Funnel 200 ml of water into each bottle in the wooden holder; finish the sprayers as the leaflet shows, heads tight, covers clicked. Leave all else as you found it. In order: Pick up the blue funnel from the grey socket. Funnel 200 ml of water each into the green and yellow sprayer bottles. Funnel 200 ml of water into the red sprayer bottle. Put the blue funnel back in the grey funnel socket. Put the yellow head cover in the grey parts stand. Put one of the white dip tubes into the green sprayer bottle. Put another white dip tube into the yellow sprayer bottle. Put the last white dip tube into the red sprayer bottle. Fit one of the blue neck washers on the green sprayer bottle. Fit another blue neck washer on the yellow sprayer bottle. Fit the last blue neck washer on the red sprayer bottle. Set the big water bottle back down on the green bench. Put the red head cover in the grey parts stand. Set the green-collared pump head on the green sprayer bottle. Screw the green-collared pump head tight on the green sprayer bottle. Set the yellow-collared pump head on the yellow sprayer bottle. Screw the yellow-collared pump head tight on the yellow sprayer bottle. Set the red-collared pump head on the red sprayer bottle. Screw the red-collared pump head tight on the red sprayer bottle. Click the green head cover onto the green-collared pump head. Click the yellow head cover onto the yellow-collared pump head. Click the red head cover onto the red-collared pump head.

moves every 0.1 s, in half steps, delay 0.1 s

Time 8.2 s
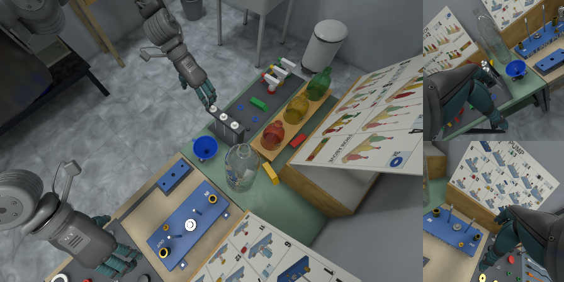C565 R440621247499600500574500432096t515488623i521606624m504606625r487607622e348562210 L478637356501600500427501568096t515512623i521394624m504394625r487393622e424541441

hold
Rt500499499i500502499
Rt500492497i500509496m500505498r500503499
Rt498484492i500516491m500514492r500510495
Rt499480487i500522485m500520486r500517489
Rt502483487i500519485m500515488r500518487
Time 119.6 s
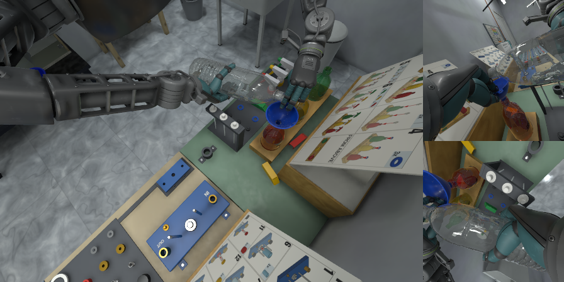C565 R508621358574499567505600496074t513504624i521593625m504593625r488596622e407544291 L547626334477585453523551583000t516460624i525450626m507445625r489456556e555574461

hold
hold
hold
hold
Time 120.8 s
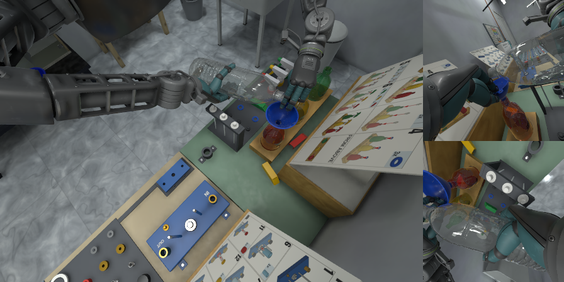C565 R508621358574499567505600496074t513504624i521593625m504593625r488596622e407544291 L547626334477585453523551583000t516460624i525450626m507445625r489456556e555574461

hold
hold
hold
hold
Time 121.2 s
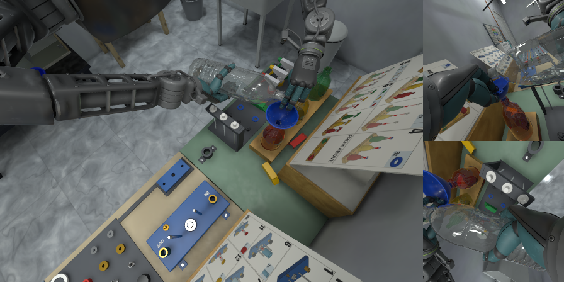C565 R508621358574499567505600496074t513504624i521593625m504593625r488596622e407544291 L547626334477585453523551583000t516460624i525450626m507445625r489456556e555574461

hold
hold
R483484500497500499500
R464468497494500496500
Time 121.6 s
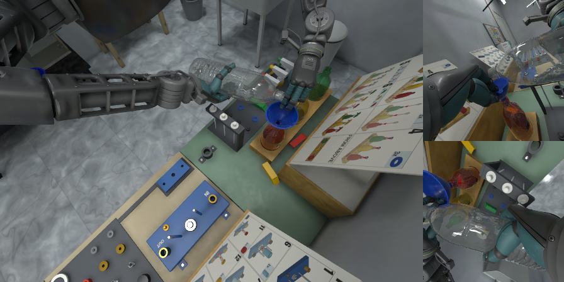C565 R508621358574499567505600496074t513504624i521593625m504593625r488596622e406543291 L547626334477585453523551583000t516460624i525450626m507445625r489456556e555574461

R447454487487502490500
R442450474481504486500
R455456462475508482500
R472468453474510483500e432486503
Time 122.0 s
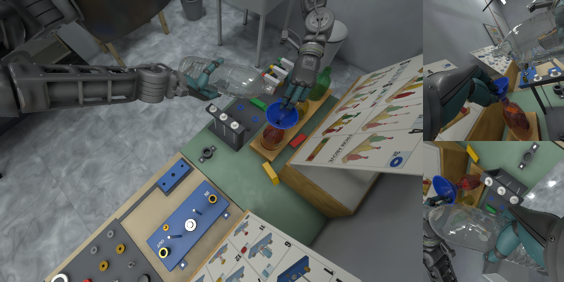C565 R497612354576500565513598485074t513504624i521593625m504593625r488596622e392534292 L547626334477585453523551583000t516460624i525450626m507445625r489456556e555574461

R483478447472510483500e431514495
R484482444470510484500e431528495
R484484444467510483500e431534495
R485486446469510482500e436538498 L500496500
